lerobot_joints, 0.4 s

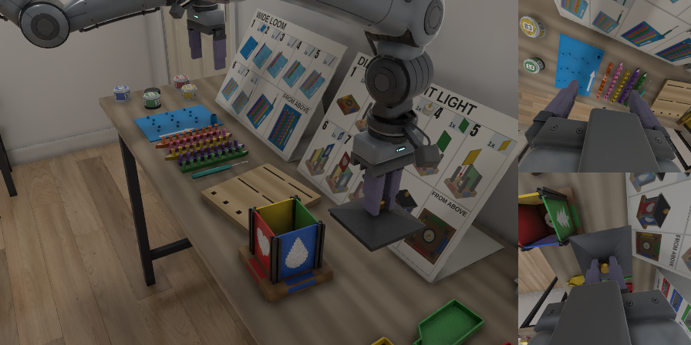R joints 82 63 -105 64 -68 6 13, 486 -573 160, 1 -1 -100, 98 -18 1, 19. L joints 36 -11 -16 71 2 -108 18, 591 57 203, 0 0 -100, 0 -100 0, 94. Torso joints 617. Base. Camera -36 -915 592, 53 65 -54, 77 -63 0
{"right_j1.pos": 81.9, "right_j2.pos": 63.0, "right_j3.pos": -104.8, "right_j4.pos": 64.2, "right_j5.pos": -68.1, "right_j6.pos": 5.8, "right_j7.pos": 13.4, "right_grip.pos": 20, "left_j1.pos": 35.7, "left_j2.pos": -11.1, "left_j3.pos": -15.8, "left_j4.pos": 71.1, "left_j5.pos": 1.5, "left_j6.pos": -108.3, "left_j7.pos": 17.8, "left_grip.pos": 100, "t1.pos": 616.5, "forward.pos": 0.0, "left.pos": 0.0, "turn_left.pos": 0.0}

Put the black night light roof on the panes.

{"right_j1.pos": 82.3, "right_j2.pos": 72.4, "right_j3.pos": -100.6, "right_j4.pos": 90.8, "right_j5.pos": -72.3, "right_j6.pos": -2.5, "right_j7.pos": 30.6, "right_grip.pos": 0, "left_j1.pos": 35.6, "left_j2.pos": -11.1, "left_j3.pos": -15.8, "left_j4.pos": 71.2, "left_j5.pos": 1.5, "left_j6.pos": -108.3, "left_j7.pos": 17.8, "left_grip.pos": 100, "t1.pos": 616.4, "forward.pos": -0.1, "left.pos": 0.1, "turn_left.pos": 0.0}
